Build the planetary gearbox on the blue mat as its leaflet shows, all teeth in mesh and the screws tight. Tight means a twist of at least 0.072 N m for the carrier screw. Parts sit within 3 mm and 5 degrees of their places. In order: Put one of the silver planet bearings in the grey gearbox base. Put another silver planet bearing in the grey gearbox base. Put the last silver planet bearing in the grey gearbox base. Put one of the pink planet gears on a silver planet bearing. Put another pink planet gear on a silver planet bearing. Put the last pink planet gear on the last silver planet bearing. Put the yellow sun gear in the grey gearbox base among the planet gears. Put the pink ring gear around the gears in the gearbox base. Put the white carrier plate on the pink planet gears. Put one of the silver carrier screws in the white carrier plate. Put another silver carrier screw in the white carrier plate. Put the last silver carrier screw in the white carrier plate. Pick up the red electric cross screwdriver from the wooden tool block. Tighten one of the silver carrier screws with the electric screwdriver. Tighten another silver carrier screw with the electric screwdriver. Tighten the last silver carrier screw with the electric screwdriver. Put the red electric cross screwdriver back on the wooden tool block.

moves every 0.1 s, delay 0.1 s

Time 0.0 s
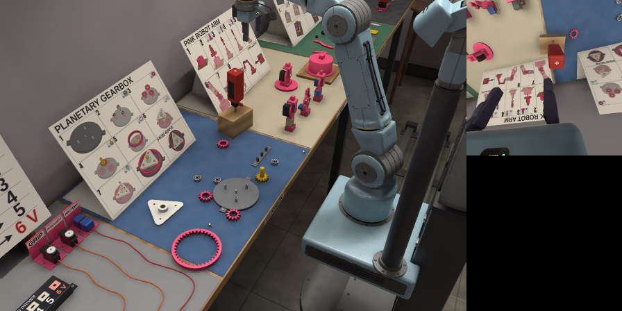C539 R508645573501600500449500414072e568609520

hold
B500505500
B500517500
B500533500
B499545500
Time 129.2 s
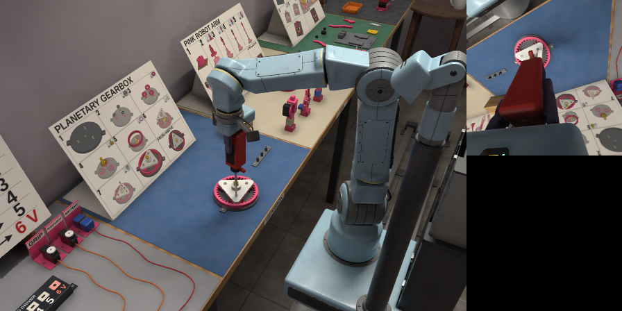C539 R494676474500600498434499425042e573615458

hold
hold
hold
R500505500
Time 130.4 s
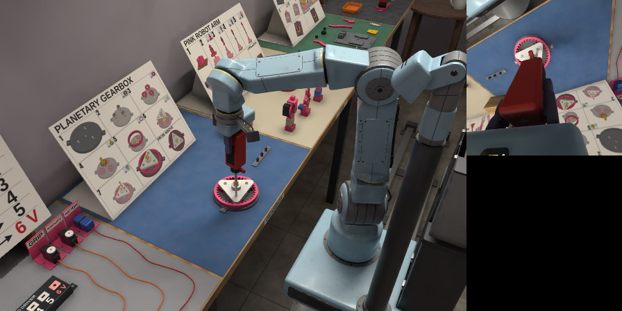C539 R494676474500600498434499425042e573615459

hold
R500507500
hold
R500507500
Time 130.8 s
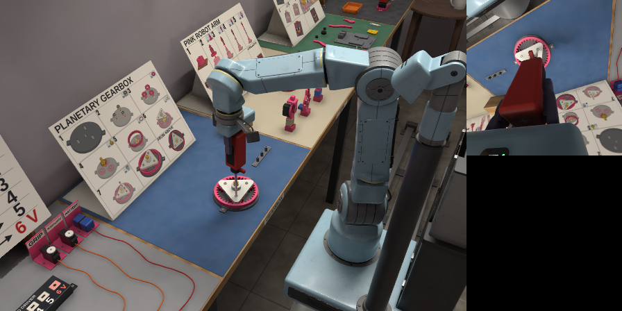C539 R494676474500600498434499425042e573615459

hold
R500507500
hold
R500507501
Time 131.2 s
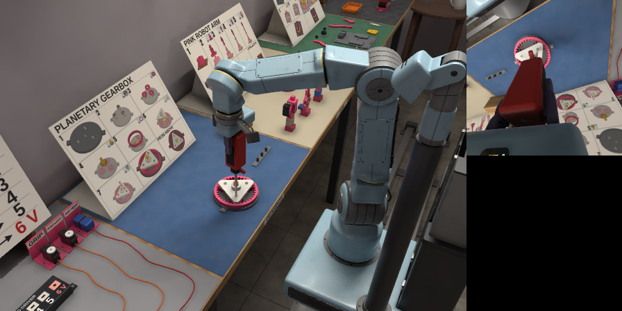C539 R494676474500600498434499425042e573615459

hold
R500507500
R500507500
hold
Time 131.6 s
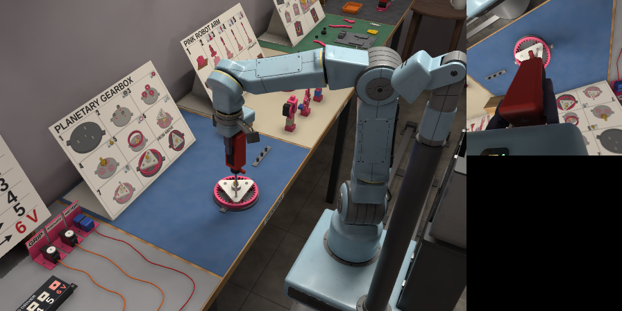C539 R494677474500600498434499425042e573615459

hold
hold
R500507500
hold
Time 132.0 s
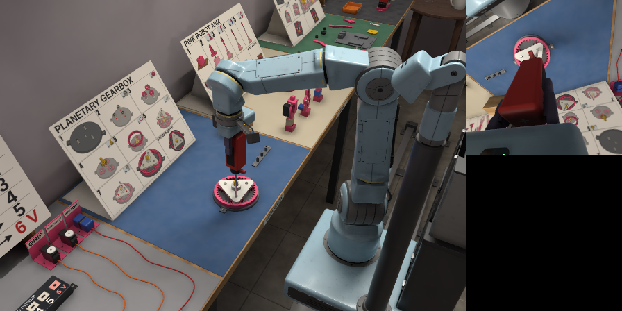C539 R494677474500600498435499424042e573615459

hold
hold
hold
hold
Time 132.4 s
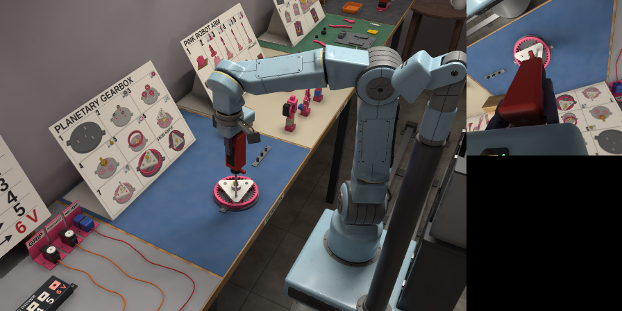C539 R494677474500600498436499423042e573615459

R500502501
R500497501
R500489501
R500480502
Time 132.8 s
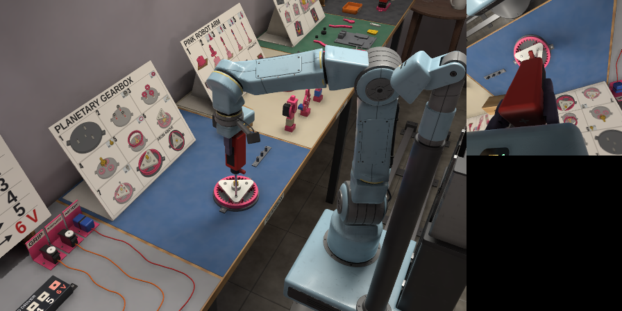C539 R494677474500600498435499424042e573615459

R500465511
R500452522
R500468536
R500481548
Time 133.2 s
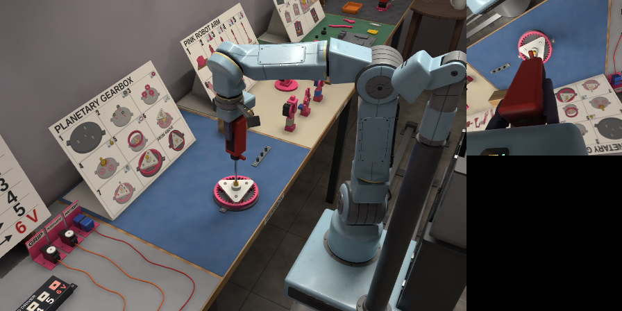C539 R494666479500600498434499425042e574614461

R501490555
R500497557
R500500558e497510548
R500500559e496512545
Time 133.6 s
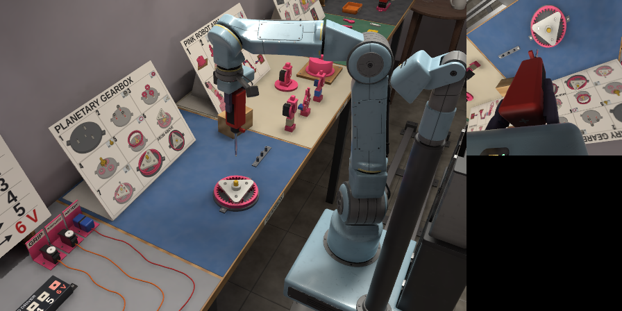C539 R495660502500600498434499425042e574616484

R500499559e495513540
R500499558e493513537
R500500558e492515535
R500500558501500501500e490517534
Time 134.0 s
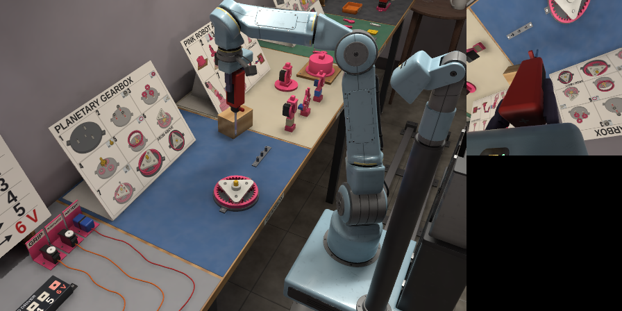C539 R495661528500600498434499425042e571622503

R500499558
R500499556
R500501551
R500503541
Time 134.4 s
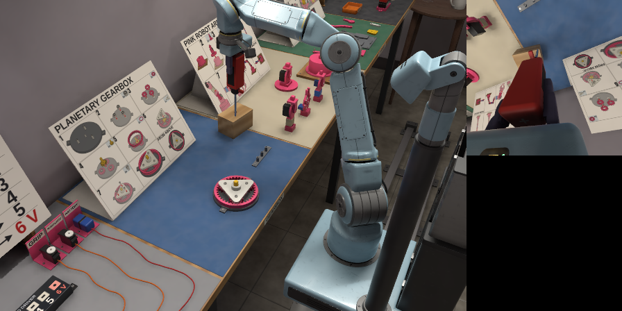C539 R495661553500600498434499425042e565630517

R500504527
R500506514
R500504505
R500502502
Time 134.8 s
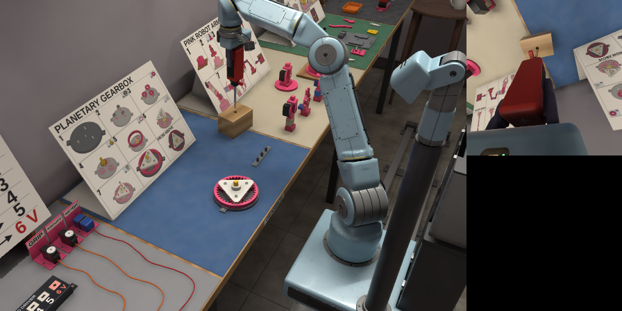C539 R495663566500600499434499425042e561635524

hold
hold
hold
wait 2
R500504500
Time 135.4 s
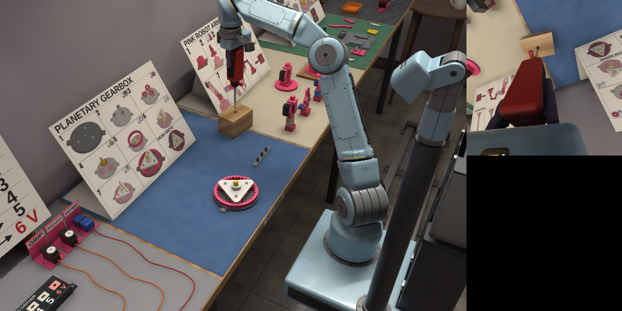C539 R495664567499600499434499425042e561635524

R501509499
R501511500
R500512499e507502506
R500518500
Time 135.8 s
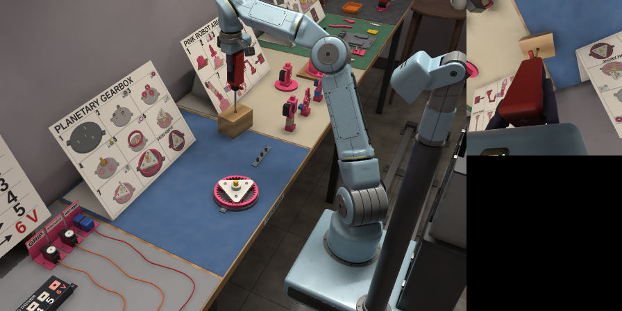C539 R495668567499600499434499425042e563635525

R500523501
R500525500
R500523500
R501517500
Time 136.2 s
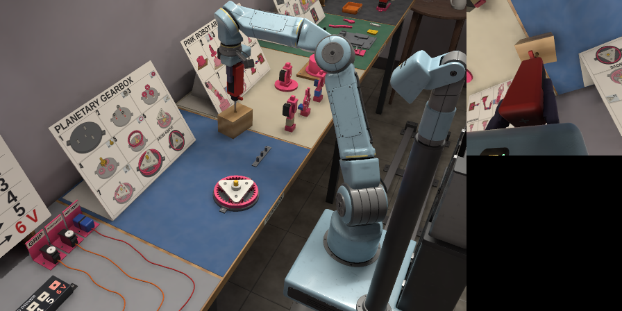C539 R495678567499600499434499425042e566636528

R500511500
hold
hold
hold
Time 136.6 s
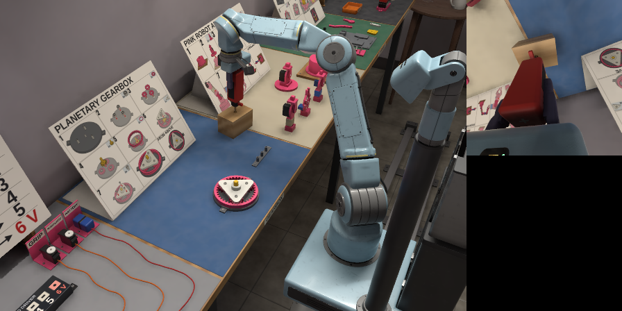C539 R495683567499600499434498425042e567637529

R500500500500501500517
hold
hold
hold
hold
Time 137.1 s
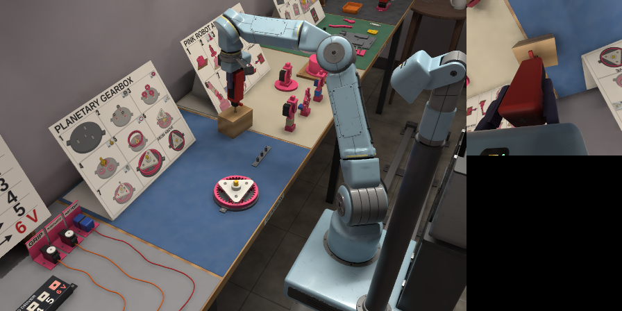C539 R495683567499600499434498425059e567637529

hold
R499499499
R497498497
R497493496
R498486497
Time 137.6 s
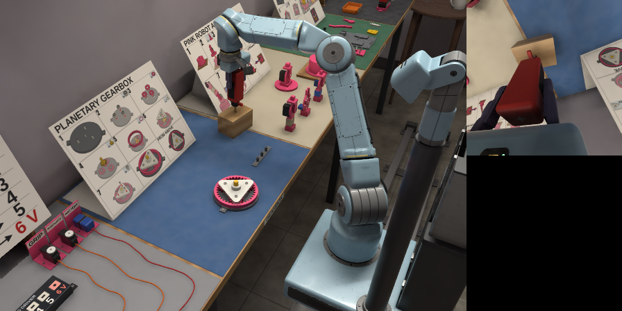C539 R494682566499600499434498425059e567637529

R500478498
R500470500
R504468498e494496493
R509471494
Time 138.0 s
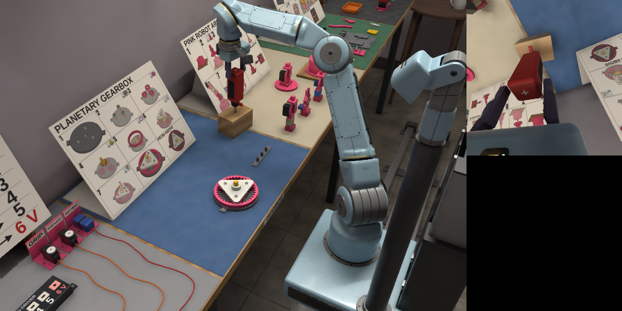C539 R494673565499600499434499425059e564635526

R518474490
R524475486
R524479487
R517486491
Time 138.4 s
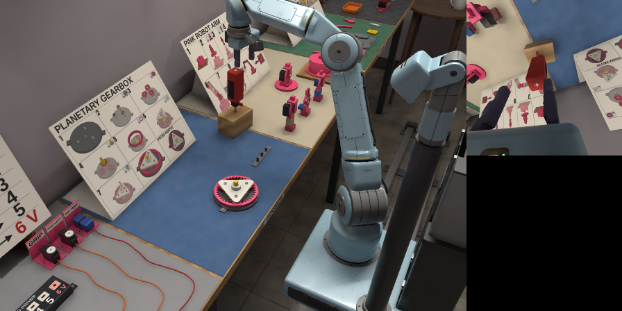C539 R503660560499600499433499425059e568630520

R509493495
hold
hold
hold
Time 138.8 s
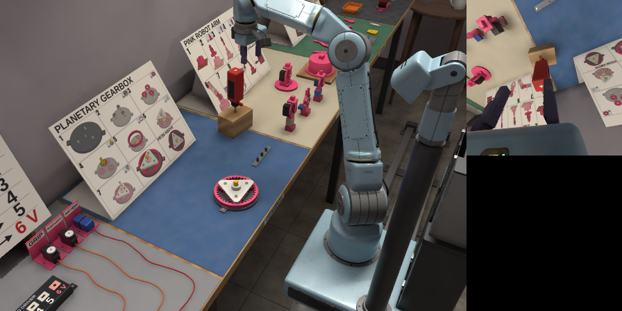C539 R506657558499600499434498425059e572627515

hold
hold
hold
hold
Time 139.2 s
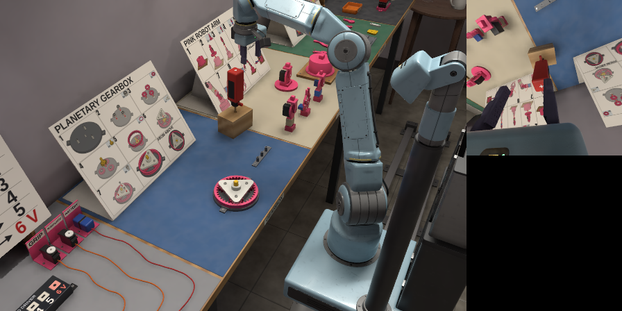C539 R506657558499600499434498425059e572627515

hold
hold
hold
